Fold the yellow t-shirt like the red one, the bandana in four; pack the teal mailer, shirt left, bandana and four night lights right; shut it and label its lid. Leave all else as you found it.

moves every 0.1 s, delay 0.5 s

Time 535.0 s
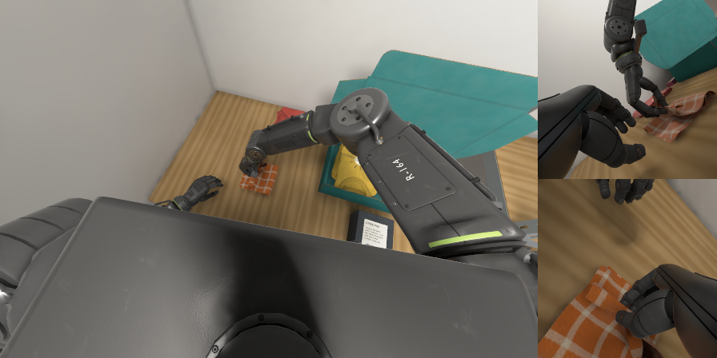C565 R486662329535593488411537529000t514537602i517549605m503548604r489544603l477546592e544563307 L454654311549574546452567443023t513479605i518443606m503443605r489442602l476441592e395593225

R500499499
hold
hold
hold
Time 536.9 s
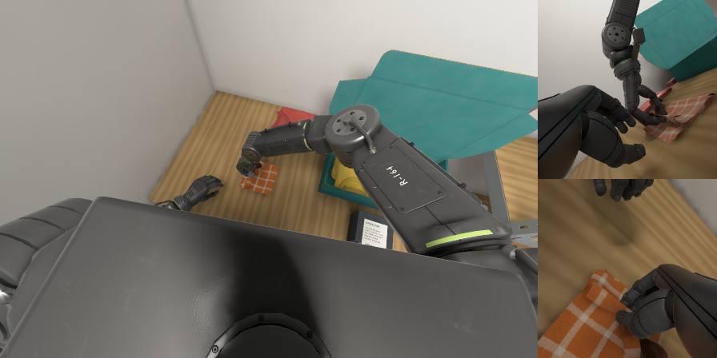C565 R483665330534593489411536529000t514537602i517549605m503548604r489544603l477546592e543571305 L454654311549574546452567443023t513479605i518443606m503443605r489442602l476441592e395593225

R498500500504500511500t499489502i500505500m501506501r501506499l500507500e519511498
R497500500504500513500t499491502i500502500m500504501r500506500l500506500e522515495
R496500500505500514500t499486502i500508501m500508501r500509500l500507500e523520492
R495501501505500514500t500495500i500503500m500502500r500505500l500504500e521521490
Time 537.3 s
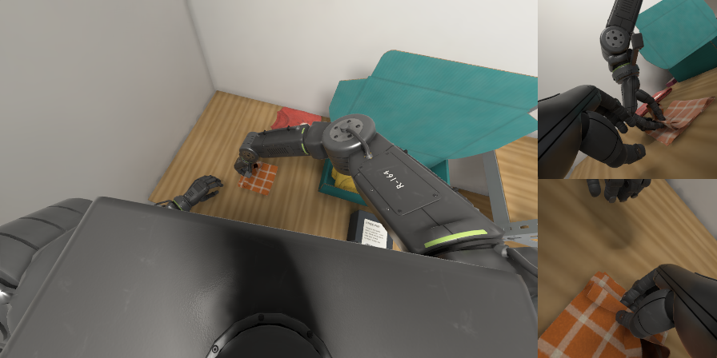C565 R480666331532594489411534530000t514537602i517549605m503548604r489544603l477546592e542575303 L454654311549574546452567443023t513479605i518443606m503443605r489442602l476441592e395593225

R494501501505500514500t500493500i500507500m500506500r500508500l500508500e516521490
R493501502504500513500t500499500i500501500m500501500r500502500l500503500e511519490
R491501503503500510500t500494500i500506500m500506500r500506500l500507500e504516491
R489501504503500508500t500493500i500506500m500507500r500506500l500507500e498514492
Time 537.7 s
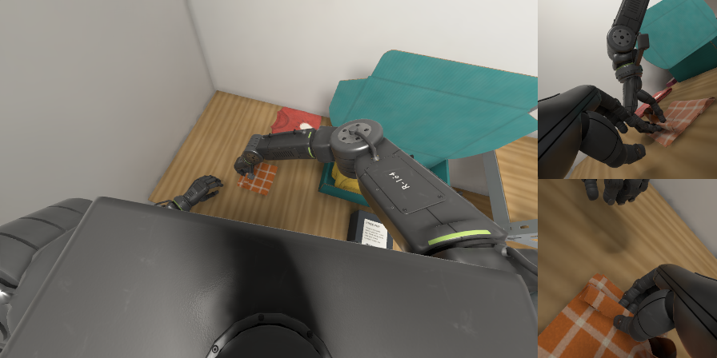C565 R479666331522597493408523531010t513529604i518552605m504552605r490550602l477552592e548578302 L454654311549574546452567443023t513479605i518443606m503443605r489442602l476441592e395593225

R487501503t500494500i500506500r500506500e492512493
R487500503e488509493
R487500503e485508494
R487499503e484506494
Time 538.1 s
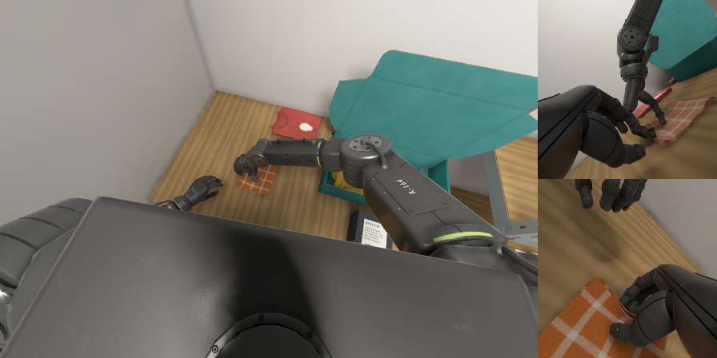C565 R476667332508600498405509531023t513522604i518557605m504557605r490558602l477559592e553585299 L454654311549574546452567443023t513479605i518443606m503443605r489442602l476441592e395593225

R487497503e484505495
R488494503e487504496
R490487502501500502500e496504497
R494481501501500504500e506504498
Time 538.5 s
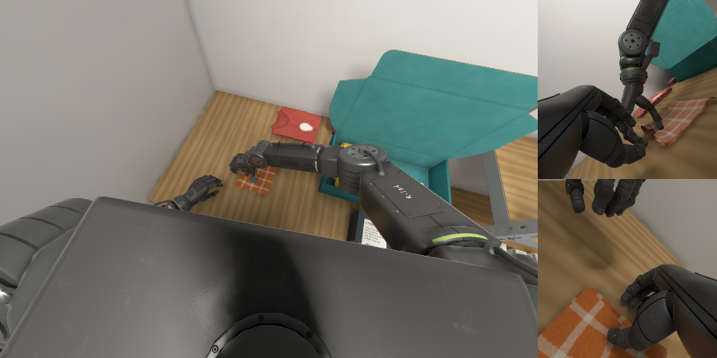C565 R472667334500600500405500531036t513515604i518564605m503564605r490564602l477566592e552589297 L454654311549574546452567443023t513479605i518443606m503443605r489442602l476441592e395593225

R499474500502500505500e517504498
R503473499502500506500e521505498
R504479498e517504498
hold
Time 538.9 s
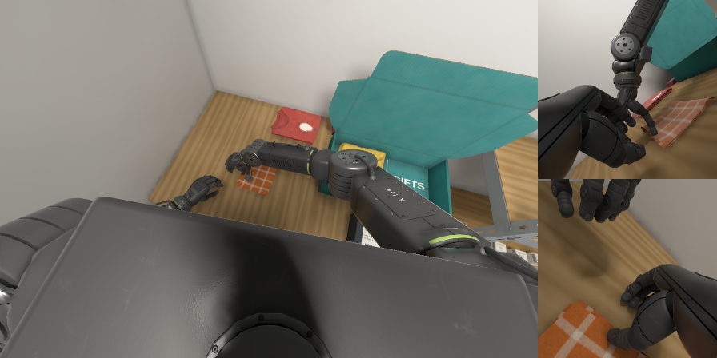C565 R467667335500600500405500531037t513515604i518564605m503564605r489565602l477566592e547591295 L454654311549574546452567443023t513479605i518443606m503443605r489442602l476441592e395594225

hold
R500498499
hold
hold
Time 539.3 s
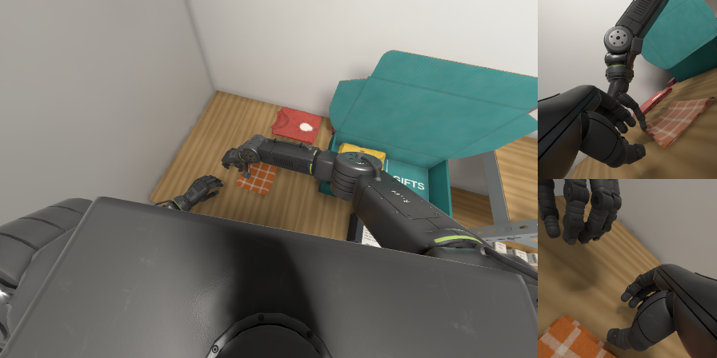C565 R466660336495600502405495531037t513515604i518564605m503564605r489565602l477566592e551592294 L454654311549574546452567443023t513479605i518443606m503443605r489442602l476441592e395594225

R502499499500502500500
R503498500500503500500
R504498500500506500500
R506497500500509500500t500499500i500501500m500501500r500501500l500501500
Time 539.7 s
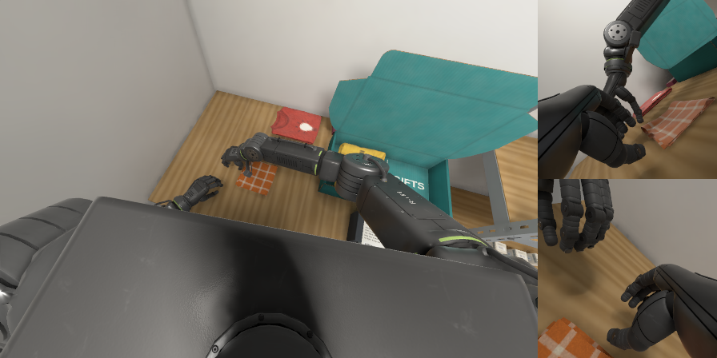C565 R466657336493600502405493531037t513515604i518564605m503564605r489565602l477566592e553592294 L454654311549574546452567443023t513479605i518443606m503443605r489442602l476441592e395593225

R508496501500512500500
R510495501500516500500t500498500i500502500m500501500r500501500l500501500
R511494502500519500500r500501500
R513494503501523500500t500498500m500501500r500502500l500502500
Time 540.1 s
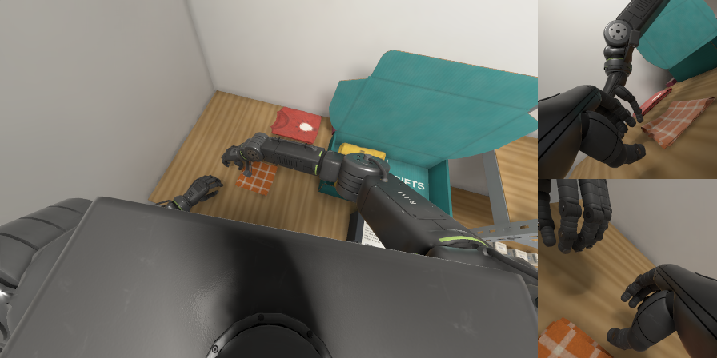C565 R466657336493600502406493533037t513515604i518564605m503564605r489565602l477566592e554592294 L454654311549574546452567443023t513479605i518443606m503443605r489442602l476441592e395593225

R514494504501524500500i500501500m500501500
R515495504501526500500i500501500m500502500
R515496504500526500500t500499500i500501500
R515497503500526500500t500499500i500501500r500501500l500501500
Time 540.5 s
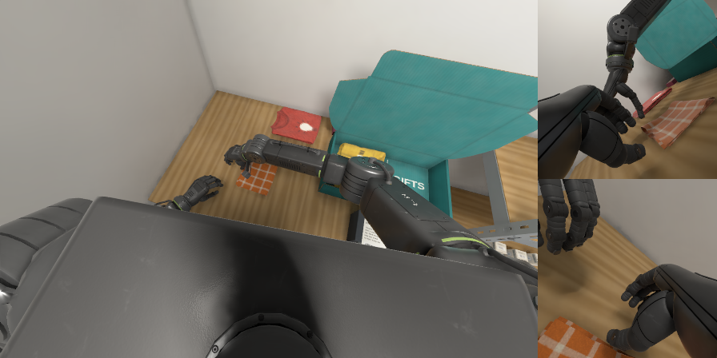C565 R469656337494600503412493547039t512513604i518565605m503565605r489566602l477567592e556594293 L454654311549574546452567443023t513479605i518443606m503443605r489442602l476441592e395593225

R515499503500526500500t500499500i500501500
R515500503500526499500t500499500i500501500m500501500r500501500
R515500503499526499500i500501500r500501500e494509490
R515501503499525499500t500499500i500501500m500501500r500501500l500501500e492507492
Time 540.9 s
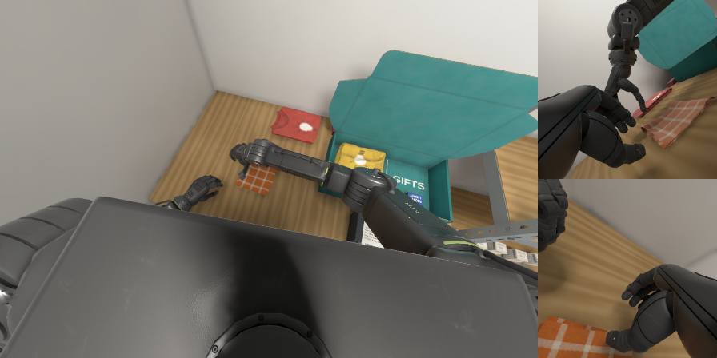C565 R473654338495600505428493569042t512512604i518566605m503567605r489567602l477569592e559599289 L454654311549574546452567443023t513479605i518443606m503443605r489442602l476441592e395593225

R515503503498525500500e491506493
R515504503498525500500t500499500i500501500m500501500r500501500
R515505503498526499500t500499500
R515505503498526499500t500499500i500501500m500501500r500501500l500501500
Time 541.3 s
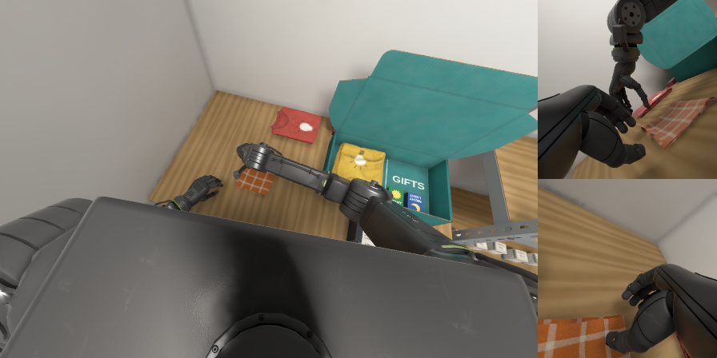C565 R478654340497600506452493588044t512511604i518568605m503568605r489568602l477570592e559604283 L454654311549574546452567443023t513479605i518443606m503443605r489442602l476441592e395593226

R514506502498525499500t500499500e489499501
R514507502498524499500t500499500i500501500m500501500r500501500e492494508
R514507502499522499500e494490513
R512507502499520499500e494489513
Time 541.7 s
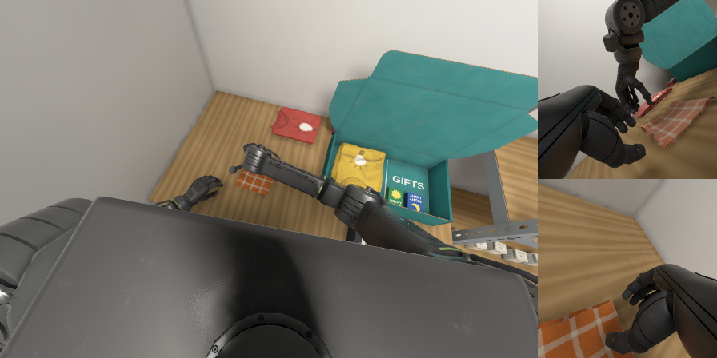C565 R483655341498600504480496598046t512510604i518568605m503569605r489569602l477571592e557606281 L454654311549574546452567443023t513479605i518443606m503443605r489442602l476441592e395594226

R508505501499516500500e497482520
R507504501499513500500e499475527
R507503501499510500500e501475525
R507502501499507499500e500480519
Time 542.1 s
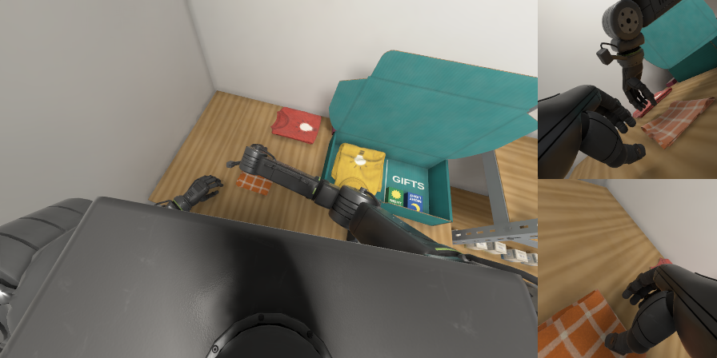C565 R488657342500600502509498600048t512509605i518569605m503570605r489570602l477572592e553607280 L454654311549574546452567443023t513479605i518443606m503443605r489442602l476441592e395594226

Re499489510
hold
hold
hold
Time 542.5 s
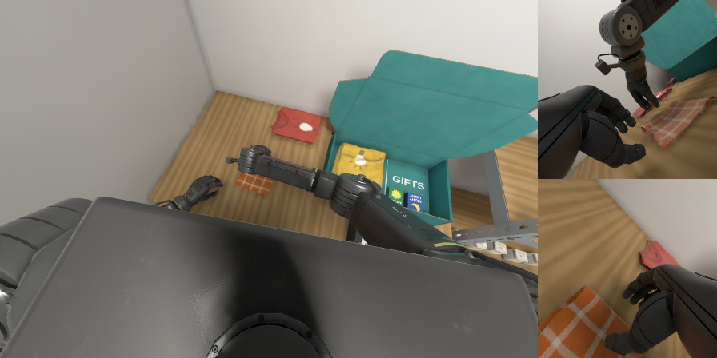C565 R491659343500600501527499596048t512509605i518570605m503570605r489570602l477572592e552602286 L454654311549574546452567443023t513479605i518443606m503443605r489442602l476441592e395593226

R501501499
R501504499
R501507499
R500510499500500501500
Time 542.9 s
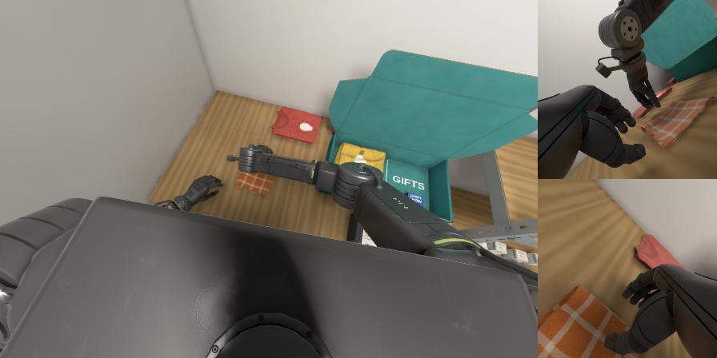C565 R492659343501600500532499595048t512509605i518570605m503570605r489570602l477572592e552597291 L454654311549574546452567443023t513479605i518443606m503443605r489442602l476441592e395593225

R501512499
R501513499
R501514499
R501513499
R501511498
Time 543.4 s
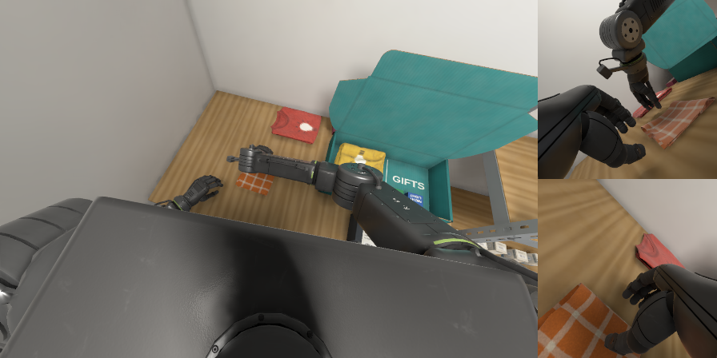C565 R492661343501600500532500595048t512509605i518570605m503570605r489570602l477572592e552597291 L454654311549574546452567443023t513479605i518443606m503443605r489442602l476441592e395593225

R500507498
R500504499
hold
hold
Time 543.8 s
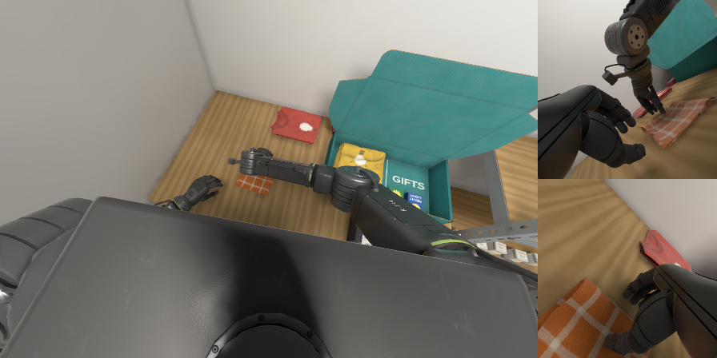C565 R492665344500600500532500595048t512509605i518570605m503570605r489570602l477572592e550598289 L454654311549574546452567443023t513479605i518443606m503443605r489442602l476441592e395593226

hold
hold
R501500499501500500500
R502501499
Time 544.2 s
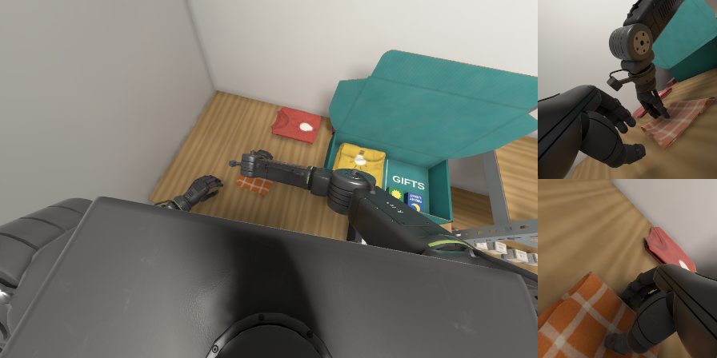C565 R492668343500600500532500595048t512509605i518570605m503570605r489570602l477572592e549599288 L454654311549574546452567443023t513479605i518443606m503443605r489442602l476441592e395593226

R502502499
R502503499
R501503499
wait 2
R501502498t500501500r500498500l500498500
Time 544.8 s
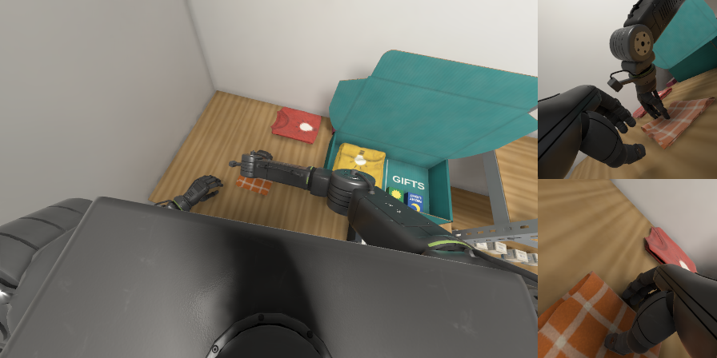C565 R492669343500600501532499595048t512509605i518570605m503570605r489570602l477572592e549599288 L454654311549574546452567443023t513479605i518443606m503443605r489442602l476441592e395593225

Rt500506500i500497500m500499500r500494500l500494500
R501502497t500503500i500498500m500498500r500498500l500498500
R501502497t500505500i500498500r500496500l499496500
R501502497t501512499i500495500m500496500r500497500
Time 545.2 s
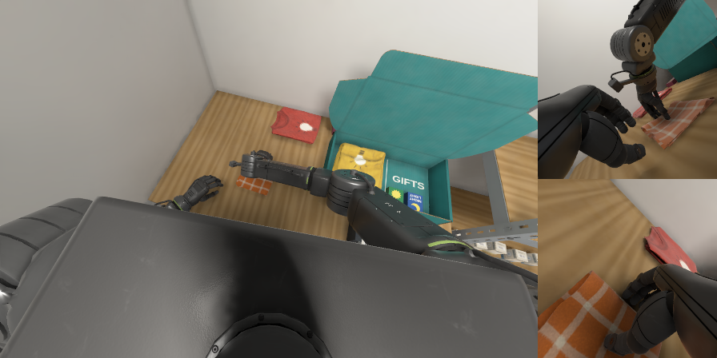C565 R492669344500600500532500595049t513509604i518570605m503570605r489570602l477572592e549600288 L454654311549574546452567443023t513479605i518443606m503443605r489442602l476441592e395594226

R500502496t500501500i500499500m500499500r500498500l500499500
Rt500511499i500494499m500497499r500497500l500497500
R500502497t501520496i499489498m500494499r500496500l500496500
R500502496t502526493i499486497m500492498
Rt502522494i500488498m500492499r500495500l500496500
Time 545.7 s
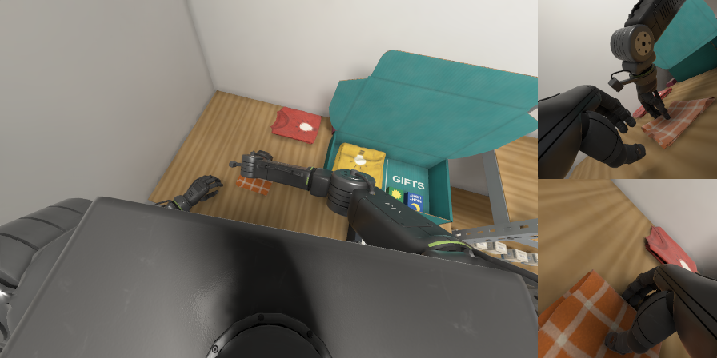C565 R492669343500600500532500595045t513510604i518568605m503569605r489566602l477568592e549600288 L454654311549574546452567443023t513479605i518443606m503443605r489442602l476441592e395593226

R500501496t501509498i500493499m500494500r500494500l500494500
R500500496t500498502i500498501r500494500l500494500
R500501496t499496502m500498500r500495500l500495500
R500502496t499494503i500501501m500499501r500498500l500498500
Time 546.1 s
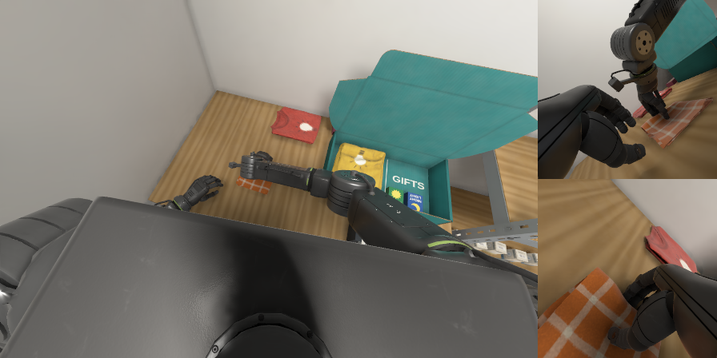C565 R492669343500600501532500595030t513520603i518561605m503564605r489562602l477564592e549600288 L454654311549574546452567443023t513479605i518443606m503443605r489442602l476441592e395593226

R500502496t499489503i500504501m500501501r500502500l500502500
Rt499487503i500506501m500503501r500505500l500505500
Rt499486503i500506501
Rt499486503
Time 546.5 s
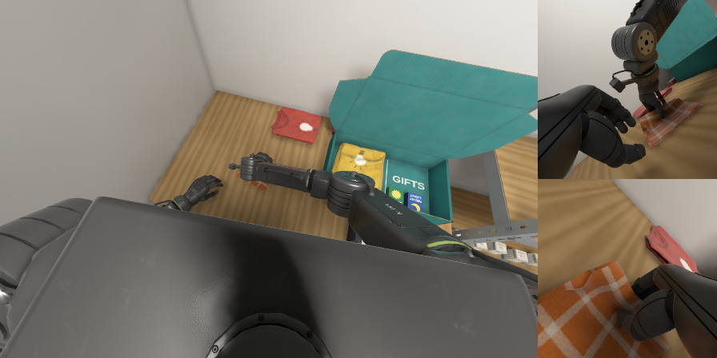C565 R492670341500600501532499595004t514537600i517551604m503556604r489556602l477557592e549600287 L454654311549574546452567443023t513479605i518443606m503443605r489442602l476441592e395593226

Rt499486503i501504501
Rt499486503i501503501
Rt499486502
Rt500485502i500500499
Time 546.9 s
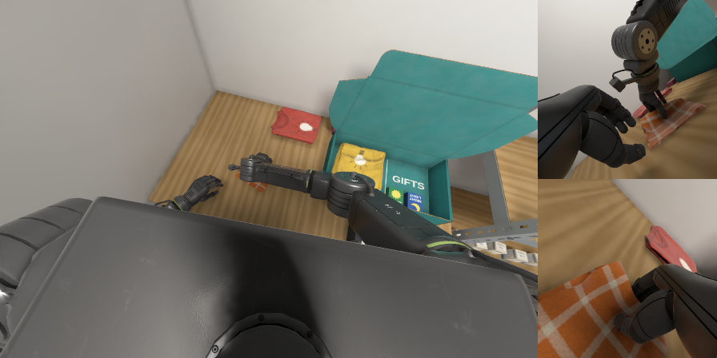C565 R491669341500600501532499595012t513531602i517554605m503557605r489556602l477558592e549601287 L454654311549574546452567443023t513479605i518443606m503443605r489442602l476441592e395594226

Ri499499499
Rt500487502i499499500
Rt500488501i500499500
Rt500498501r500496500l500496500
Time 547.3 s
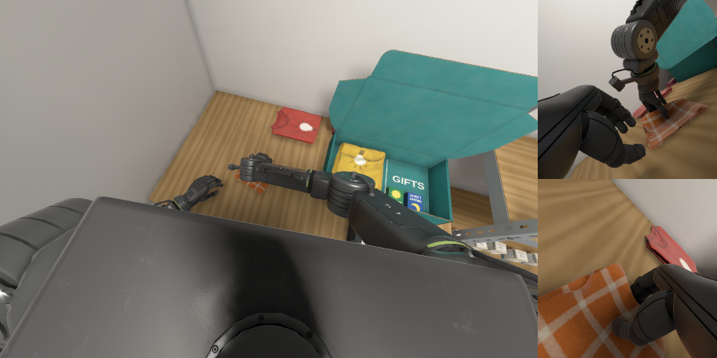C565 R491669341500600501532499595020t513526603i518559606m503558605r489559602l477560592e549601287 L454654311549574546452567443023t513479605i518443606m503443605r489442602l476441592e395593226

Rt501506499i500497499m500498500r500495500l500495500
Rt501514497i500494499m500496499
R501503498501500499500t502521493i500490497m500494498
R501501498502500499500t503523492i500489497m500494498r500498500l500498500
R500500498t502515495m500495499r500497500l500497500
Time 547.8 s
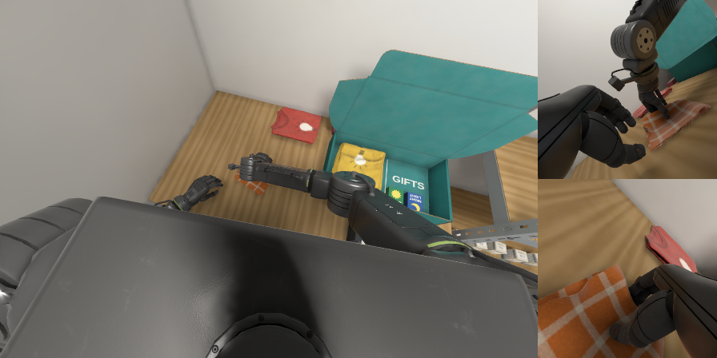C565 R491669341500600501532499595026t512520604i517559605m503558605r489559602l477560592e549600287 L454654311549574546452567443023t513479605i518443606m503443605r489442602l476441592e395594226

R500500497t501510496i499493498m500496499l500497500
R500501497t501509496m500496499r500496500l500497500
R500501496t501512495i499490497m500495499l500497500
Rr500497500
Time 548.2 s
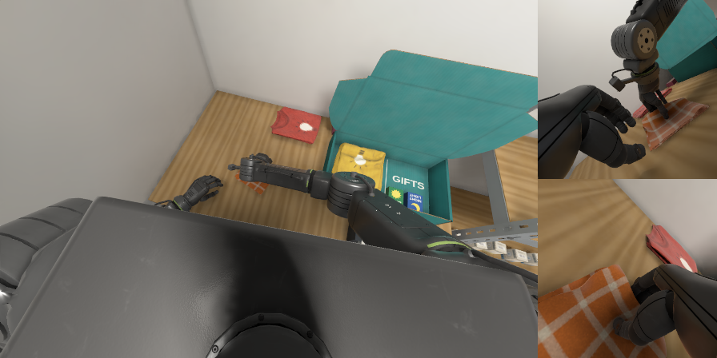C565 R491669341500600501531499595009t513532601i518552604m503554604r489554602l477555592e549601287 L454654311549574546452567443023t513479605i518443606m503443605r489442602l476441592e395593226

R500501497t502512494i500489497m500495499l500498500
R500502497t502513493i500488496m501494498r500498499l500498500
Rr500498499
R500502496t502514493
